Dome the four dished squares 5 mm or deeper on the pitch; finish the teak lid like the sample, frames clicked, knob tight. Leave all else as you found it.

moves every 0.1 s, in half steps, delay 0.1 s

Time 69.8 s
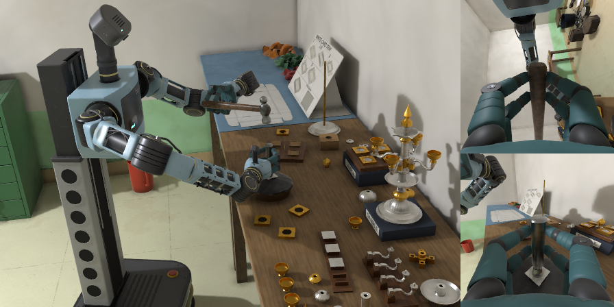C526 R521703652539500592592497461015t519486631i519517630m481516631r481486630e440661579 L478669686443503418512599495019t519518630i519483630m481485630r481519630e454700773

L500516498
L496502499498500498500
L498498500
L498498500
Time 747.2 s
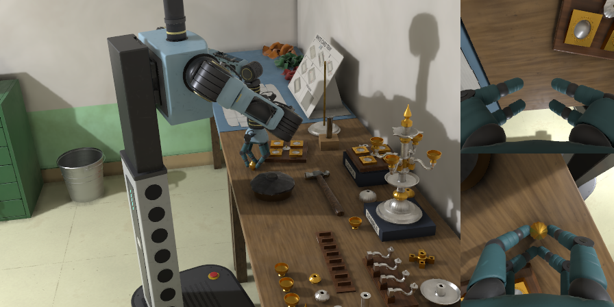C526 R511734699491598482410500544021t519484631i519521632m481506627r481495627e532668635 L513720755500600500499500400034t519525610i519475609m481475610r481525610e447649790

Rt500496500i500504500m500504500r500496500
Rt500491499i500508499m500512501r500487501
Rt500490499i500509499m500515502r500484502
Rt500494500i500504500m500514503r500485503
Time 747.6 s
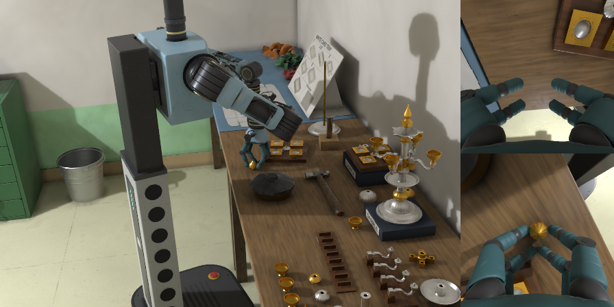C526 R511734699491598482410500544030t519479631i519525632m481511628r481490628e532668636 L513720755500600500499500400034t519525610i519475609m481475610r481525610e447649790

Ri500499500m500510502r500490502
hold
Rm500504501r500496501
hold
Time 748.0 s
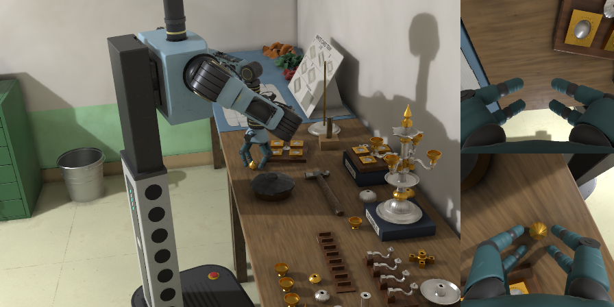C526 R511734699491598482410500544039t519472631i519528631m481525630r481475631e532668635 L513720755500600500499500400034t519525610i519475609m481475610r481525610e447649790

hold
R499496496511500495500
R499494496522500489500
R497494495528500486500
R496494497528500486500
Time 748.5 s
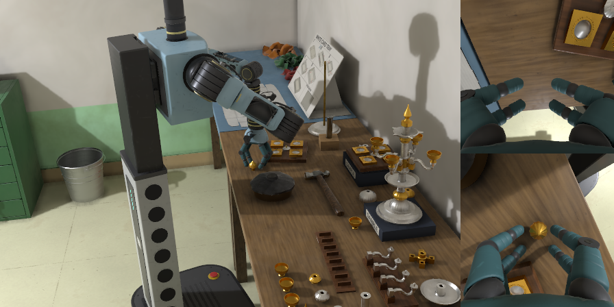C526 R511733699495599489410500544039t519473631i519528631m481527631r481473631e533668633 L513720755500600500499500400034t519525610i519475609m481475610r481525610e447649790

R496496497521500491500
hold
R498500498504500499500
hold
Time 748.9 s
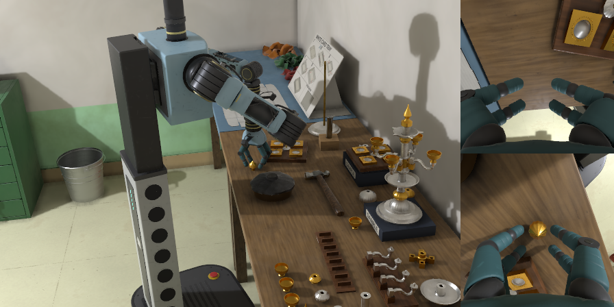C526 R511733700500600500410500544039t519473631i519528631m481527631r481473631e534668627 L513720755500600500499500400034t519525610i519475609m481475610r481525610e447649790

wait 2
Rt500512500i500488500m500488500r500512500
hold
Rt500513500i500487500m500488500r500512500
Rt500505498i500491497m500492497r500508497
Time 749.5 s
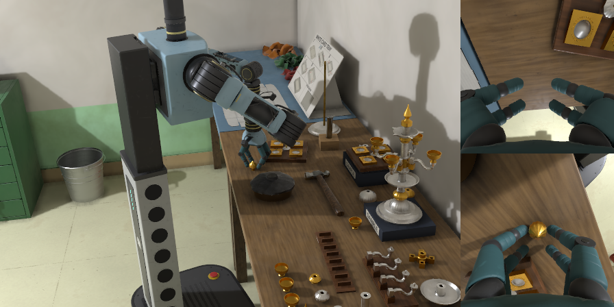C526 R511733699500600500410500544024t519480632i519521632m481519631r481480631e534668627 L513720755500600500499500400034t519525610i519475609m481475610r481525610e447649790

Rt500516492i500473487m500478489r500522489
Rt500526485i500459474m500466477r500534477
Rt500529484i500457471m500469477r500532477
Rt500531483i500456469m500472478r500529478
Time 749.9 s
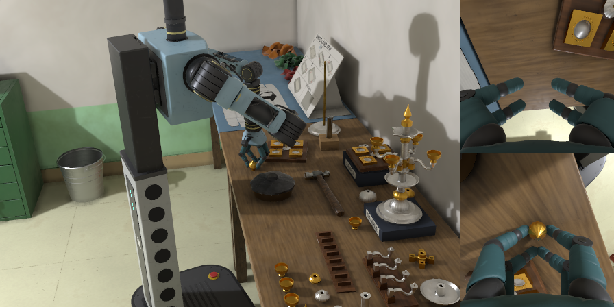C526 R511733699500600500410500544020t519482630i519519631m481505626r481495626e534668627 L513720755500600500499500400034t519525610i519475609m481475610r481525610e447649790

Rm500472479r500528479
Rt500530484
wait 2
R500472500500498500500
R504442503500492500500
R514410514500472498500
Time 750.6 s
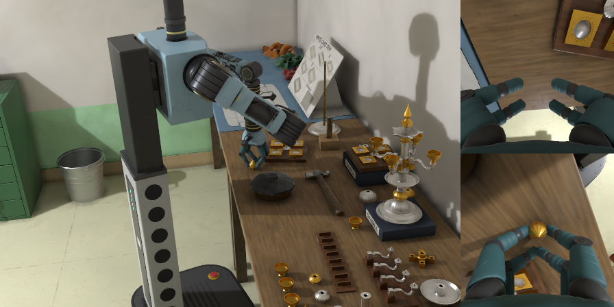C526 R511732699500600500410500544020t519483630i519519631m481505626r481495626e534668627 L513720755500600500499500400034t519525610i519475609m481475610r481525610e447649790

R528394528501450496500
R548406549499422496500
R563430566499402496500
R578460580498390498500
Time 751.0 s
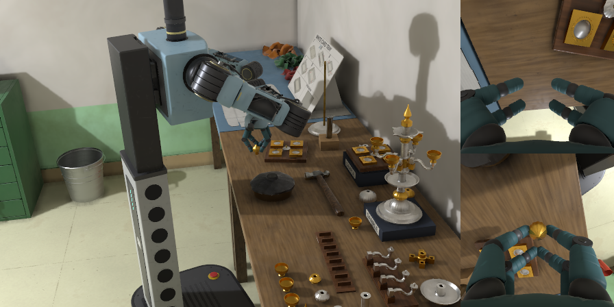C526 R516717704502600500402502521020t519483630i519519631m481505626r481495626e539660631 L513720755500600500499500400034t519525610i519475609m481475610r481525610e447649790

R585482587498386500500
R585504587498388500500
R580518580500392502500
R566524564502410502500
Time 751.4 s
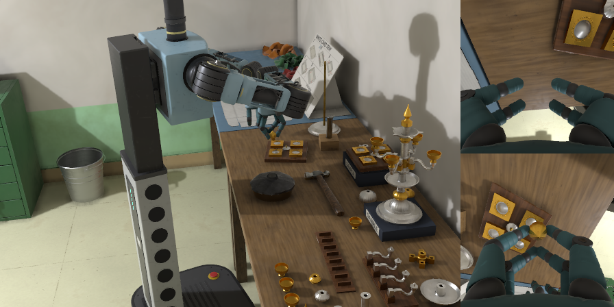C526 R529712718501600499410501457020t519483630i519519631m481505626r481495626e540651643 L513720755500600500499500400034t519525610i519475609m481475610r481525610e447649790

R548524547502432502500
R529518526502460500500
hold
R504504501502494498500
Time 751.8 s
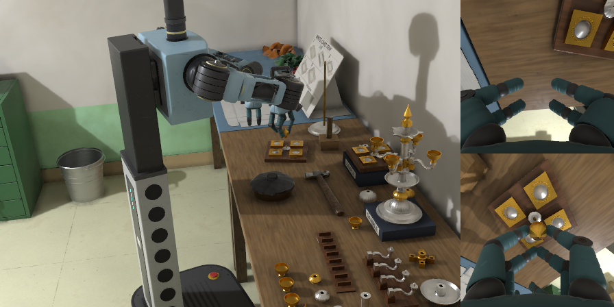C526 R538716728499600499437499422020t519483630i519519631m481505626r481495626e536649652 L513720755500600500499500400034t519525610i519475609m481475610r481525610e447649790

hold
hold
hold
R499516496500502498500
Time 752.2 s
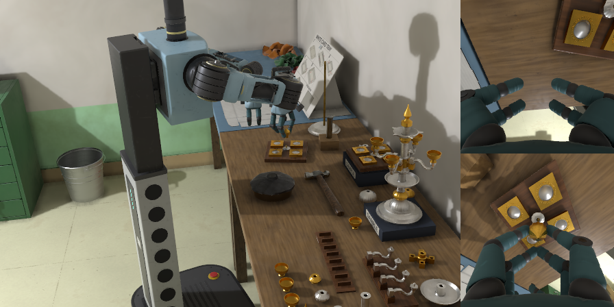C526 R539717728500600500439500421020t519483630i519519631m481505626r481495626e536649652 L513720755500600500499500400034t519525610i519475609m481475610r481525610e447649790

R499530494t499529485i500455468
R499540494
R499536496
R498522498
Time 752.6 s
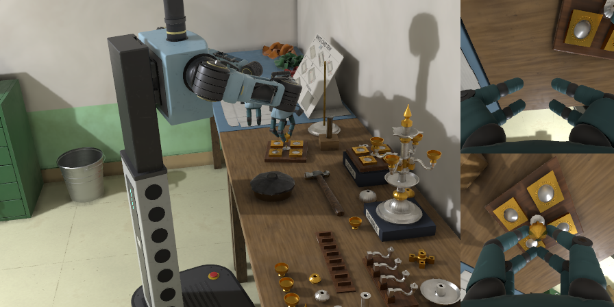C526 R539722728501600500438500421020t518483630i519519631m481505626r481495626e535651652 L513720755500600500499500400034t519525610i519475609m481475610r481525610e447649790

hold
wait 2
R499500496
R499502496
R501506496
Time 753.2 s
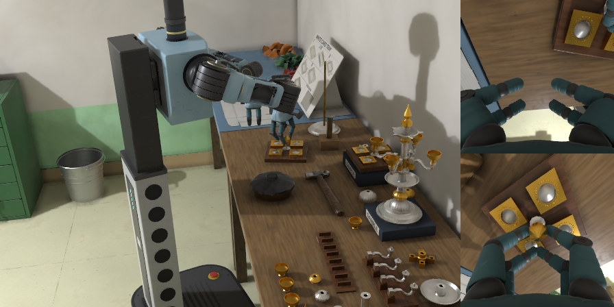C526 R539724728501600500438500421020t518483630i519519631m481505626r481495626e534652653 L513720755500600500499500400034t519525610i519475609m481475610r481525610e447649790

R500508498
R498508498
R498506498
hold
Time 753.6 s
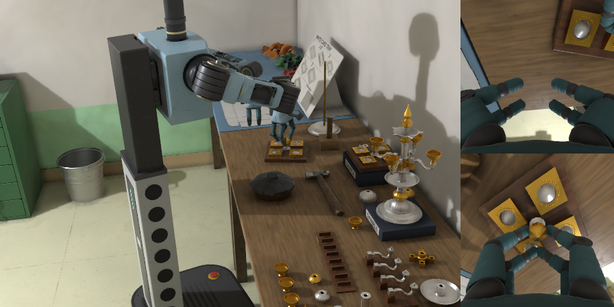C526 R539725728501600500438500421020t518483630i519519631m481505626r481495626e533653653 L513720755500600500499500400034t519525610i519475609m481475610r481525610e447649790

hold
hold
hold
R504500501502540500500
